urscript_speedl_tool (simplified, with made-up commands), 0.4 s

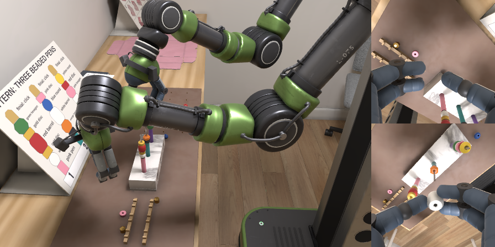R -103 462 725, 0 100 0, 69 0 73, 10, tips 0 -14 129, 12 13 131, -12 14 130. L -193 532 578, -1 100 1, -53 -1 85, 19, tips 0 19 129, 12 -17 131, -12 -17 131. Base. Camera 666, 0 57 82, 100 0 0

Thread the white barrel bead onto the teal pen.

right: speedl(in_tool([0.016, 0.002, 0.035, 0.00, 0.00, 0.00]), a=5)
right: rq_move(255)
right: set_thumb([0.000, 0.000, 0.000])
right: set_index([0.000, 0.000, 0.000])
right: set_middle([0.000, 0.000, 0.000])
left: speedl(in_tool([0.000, 0.000, 0.000, 0.00, 0.00, 0.00]), a=5)
left: rq_move(218)
left: set_thumb([0.000, 0.000, 0.000])
left: set_index([0.000, 0.000, 0.000])
left: set_middle([0.000, 0.000, 0.000])
set_base([0.000, 0.000, 0.000])
